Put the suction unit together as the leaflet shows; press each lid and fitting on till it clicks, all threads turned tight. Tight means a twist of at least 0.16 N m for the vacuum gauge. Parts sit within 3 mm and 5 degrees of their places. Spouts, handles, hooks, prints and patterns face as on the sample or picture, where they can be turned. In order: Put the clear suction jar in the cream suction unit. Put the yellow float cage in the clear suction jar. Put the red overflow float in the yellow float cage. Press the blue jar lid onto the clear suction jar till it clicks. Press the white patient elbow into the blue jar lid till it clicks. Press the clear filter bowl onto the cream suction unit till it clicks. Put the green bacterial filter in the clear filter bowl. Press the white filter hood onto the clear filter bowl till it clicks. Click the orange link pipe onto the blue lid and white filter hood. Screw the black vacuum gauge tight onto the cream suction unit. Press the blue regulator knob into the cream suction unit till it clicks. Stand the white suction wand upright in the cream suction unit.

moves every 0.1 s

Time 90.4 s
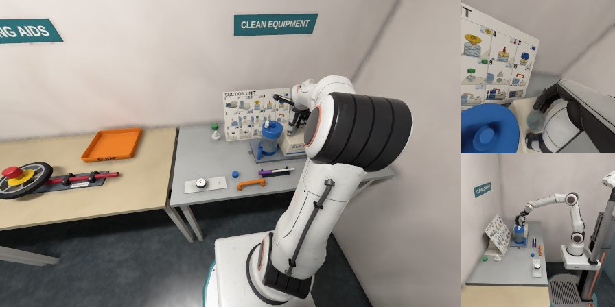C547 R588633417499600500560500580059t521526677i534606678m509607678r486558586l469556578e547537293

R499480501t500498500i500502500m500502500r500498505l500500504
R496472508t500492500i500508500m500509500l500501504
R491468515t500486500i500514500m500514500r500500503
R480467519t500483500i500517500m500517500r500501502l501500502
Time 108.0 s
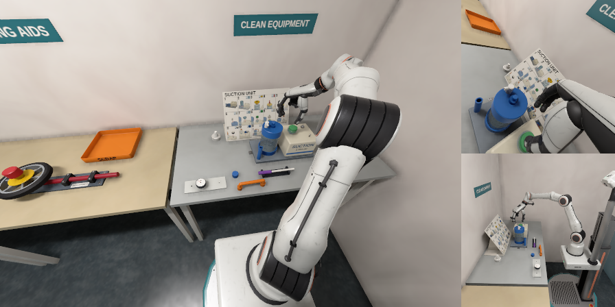C547 R579616420500600500437500577072t521520677i534614678m509613678r486558594l470555585e558545305

R450485510500497500500
R447486510501497500500
R446488511501497500500
R447491511501497501500
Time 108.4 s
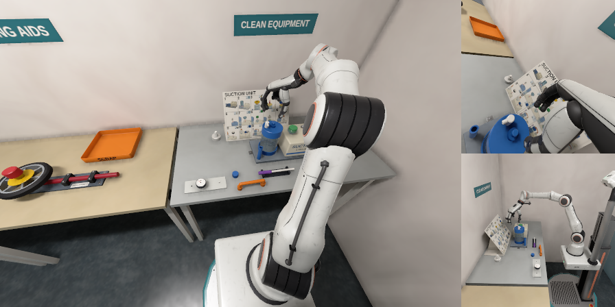C547 R555609425500600500433500574074t521519677i534614678m509614678r486558594l470555585e551543305

R447493511500497501500
R446495510500497500500
R446498511501497500500
R446501511501497501500
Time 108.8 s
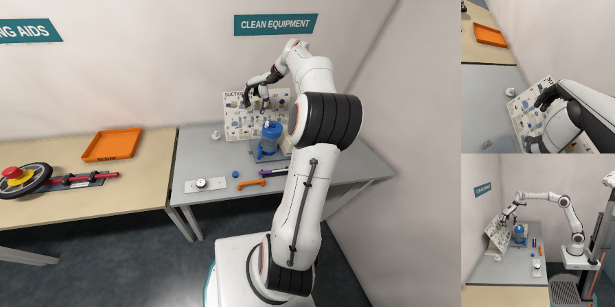C547 R532607430501600499430501571074t521519677i534614678m509614678r486558594l470555585e545544308

R447504511501496501500
R447507510501496501500
R449511510501497501500
R451517510501497501500
